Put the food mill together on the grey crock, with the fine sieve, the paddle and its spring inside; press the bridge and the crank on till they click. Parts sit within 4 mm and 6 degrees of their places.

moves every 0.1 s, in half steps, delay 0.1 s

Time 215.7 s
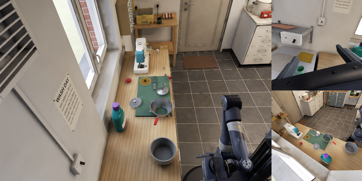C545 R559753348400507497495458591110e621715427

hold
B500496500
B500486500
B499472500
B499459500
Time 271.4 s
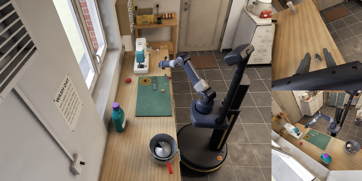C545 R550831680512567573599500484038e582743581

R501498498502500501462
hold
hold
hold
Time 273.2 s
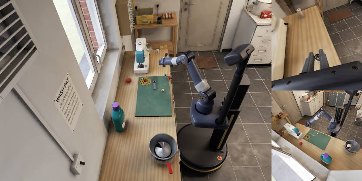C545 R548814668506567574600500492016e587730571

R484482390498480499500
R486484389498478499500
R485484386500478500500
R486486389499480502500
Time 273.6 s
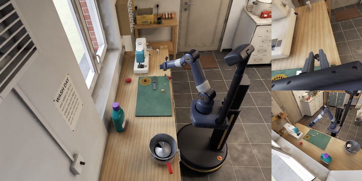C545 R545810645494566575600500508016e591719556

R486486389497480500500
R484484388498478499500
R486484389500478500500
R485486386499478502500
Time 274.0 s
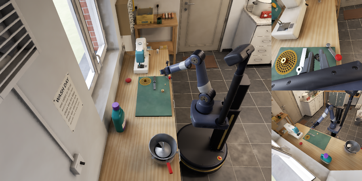C545 R541807618481566572597500525016e600710539

R484486385499480502500
R484486388500480500500
R483484386498478499500
R483484386498478499500
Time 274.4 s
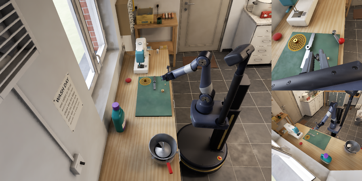C545 R539804596472566569592500538016e607707530

R484486385500478500500
R484486388499478502500
R484486388497478500500
R484484385498478499500
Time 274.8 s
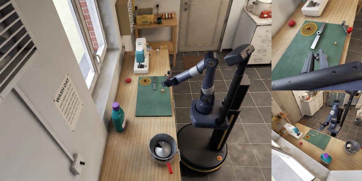C545 R536801572461566564585500552016e617705522

R483486386500478500500
R484486388499478502500
R484486385498478499500
R483484386498480499500
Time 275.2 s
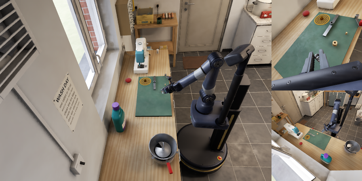C545 R533798547451566556575500566016e624704520

R483486386497480500500
R485486386499478502500
R485486383500478500500
R482484384498478499500
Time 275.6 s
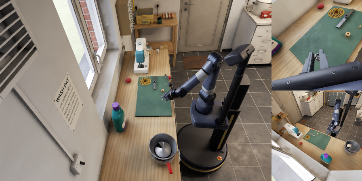C545 R529794519442566547563500578016e623704519

R484486385498478499500
R485486386498478499500
R484486385499478502500
R485486383499478502500
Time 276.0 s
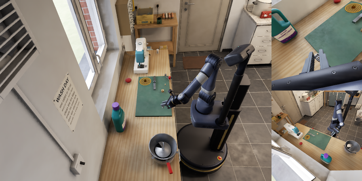C545 R526792497436567538551500586016e620704516

R485486383500478500500
R485484383498478499500
R485484383498478499500
R487484382500478500500
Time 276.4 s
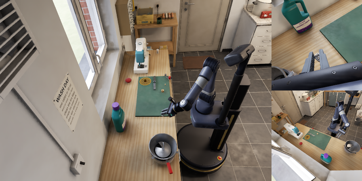C545 R523788472431567527537500593016e614705509

R488486386499478502500
R487486385497478500500
R485486386500478500500
R488486386500478500500
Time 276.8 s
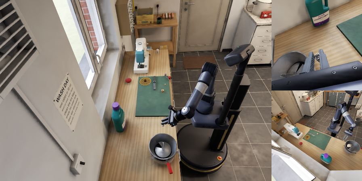C545 R521785447427567516522500598016e609708499

R488484389499478502500
R489484394497480500500
R490488409497482500500
R494490425499484502500
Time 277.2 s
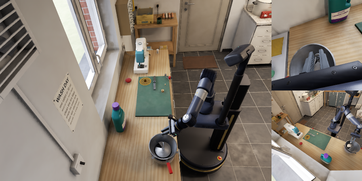C545 R518782423426567505507500600016e604713488

R495492451500490500500
R497494470500494500500
R499496486
hold
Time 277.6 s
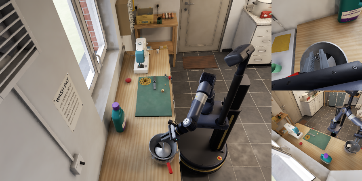C545 R517781413426567500500500600016e602716481

hold
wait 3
R500498506
hold
R500498506
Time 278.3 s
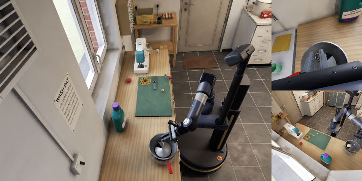C545 R517781413425567500500500600016e602716482

hold
hold
R502504501
R502508501
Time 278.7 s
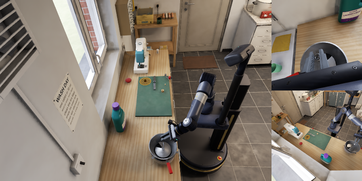C545 R517781413425567500500500600016e602716482

R502514504
R502518504
R500526503
R502532501
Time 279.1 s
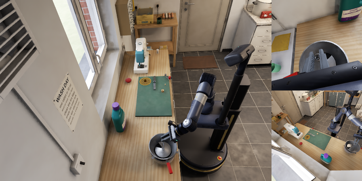C545 R517785413425567500500500600016e601716481

R502542501
R502552501
R500556503
R502554504
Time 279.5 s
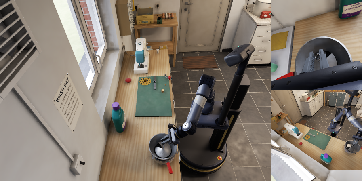C545 R517794413425567500500500600016e600718478

R500548503
R502538501
R502526501
R502510501
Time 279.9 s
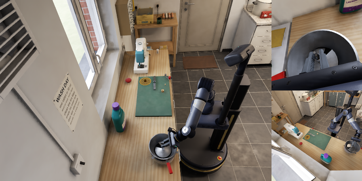C545 R517804413425567500500500600016e598721475

R502504501
hold
hold
R500498503500500500523
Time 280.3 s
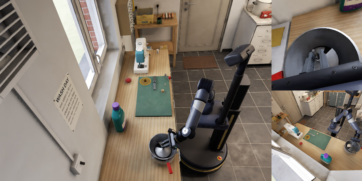C545 R517806413425567500500500600016e597721474

hold
hold
hold
hold
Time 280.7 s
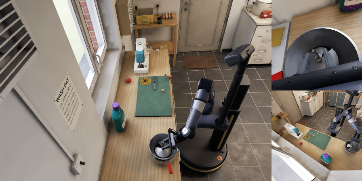C545 R517806413425567500500500600039e597721474

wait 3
R504494501
R509488502
R516476503
R521466503
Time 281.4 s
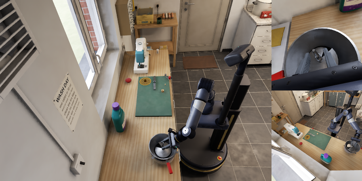C545 R518804413425567500500500600039e599720475

R527458508
R529454515502498501509
R526460531502494501500
R520468550504492501500
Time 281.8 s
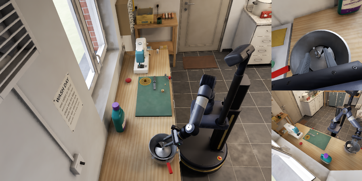C545 R524795416425566499498499600046e604715482

R513480570506492500500
R508490584506490500500
R503498596504488501500
R501502602504490501500
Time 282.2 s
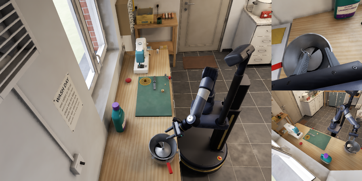C545 R527792431425566496491496600048e609709496

R501504608504492501500
R501504605504492501500
R501502605503494503500
R501502608502496501500
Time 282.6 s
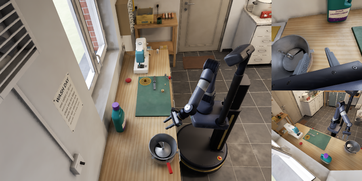C545 R527793451425565493485493599048e614706507

R501504605502498501500
R500506606
R500508606502504501500
R500508606502506501500
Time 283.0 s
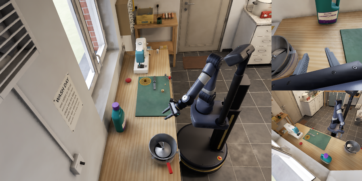C545 R527794474424564492483492598048e623704519

R500512606502508501500
R500514606502508501500
R500516606502510501500
R501516608503512500500
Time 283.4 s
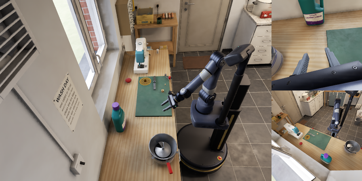C545 R527798499423564496488491599048e632704522

R501516608501514498500
R501514608500514500500
R500516609500514500500
R500514606501514498500
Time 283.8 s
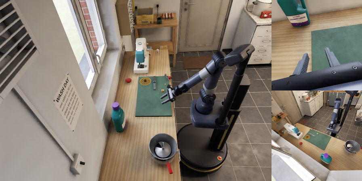C545 R527801519423564502496491600048e632705520

R500516606498514499500
R501516605498514499500
R501518602498512499500
R501520602497512497500
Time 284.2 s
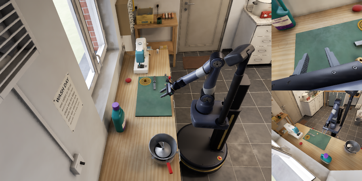C545 R527805542424565509505492600048e625704520

R499522601496510499500
R499524601497508500500
R501526599496506502500
R501526599496504502500
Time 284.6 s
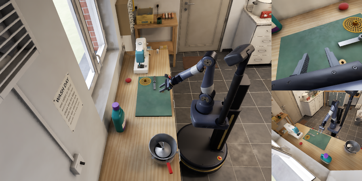C545 R527810566426566512512496599048e611706530

R501526599496502502500
R501526596496500505500
R501526596498498506500
R500524594499498507500
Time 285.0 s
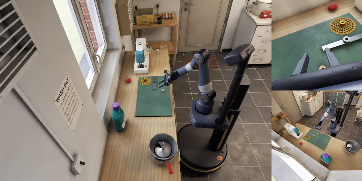C545 R527815584424565510513499599048e604709542

R502522592501496508500
R501522586501494508500
R500518572502494507500
R501514557500496506500
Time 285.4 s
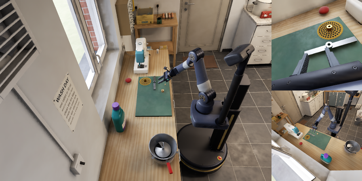C545 R527821604421560507509501600048e600717559

R501508538500498506500
R500506521502498504500
R499502510
hold
